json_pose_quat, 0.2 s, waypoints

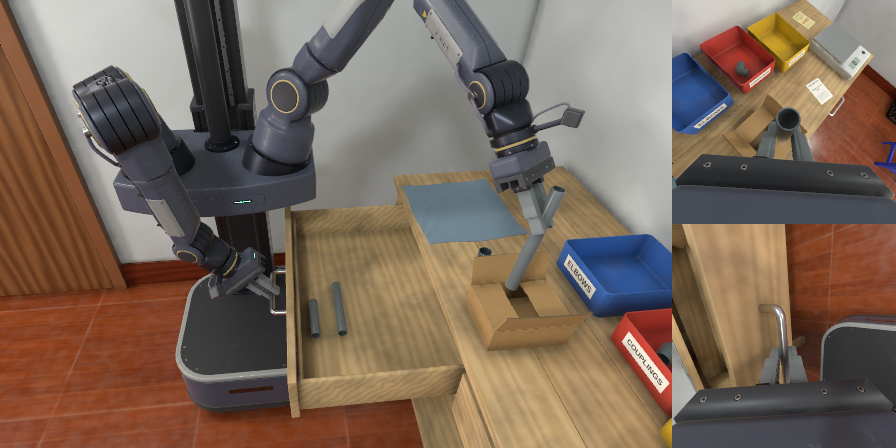R 295 112 678, -1 65 -76, 1 -76 -65, 12. L 500 569 1007, 54 29 -79, 61 -78 13, 19. Camera 991 191 1427, -78 8 -62, 10 99 0
{"right": {"position": [0.295, 0.112, 0.678], "rotation": [0.346, -0.938, -0.005, 0.005], "gripper": 0.012}, "left": {"position": [0.500, 0.569, 1.007], "rotation": [0.046, -0.887, -0.328, -0.322], "gripper": 0.019}}

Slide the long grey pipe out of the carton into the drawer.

{"right": {"position": [0.297, 0.110, 0.678], "rotation": [0.343, -0.939, -0.003, 0.002], "gripper": 0.000}, "left": {"position": [0.500, 0.539, 1.028], "rotation": [0.000, -0.863, -0.399, -0.310], "gripper": 0.000}}
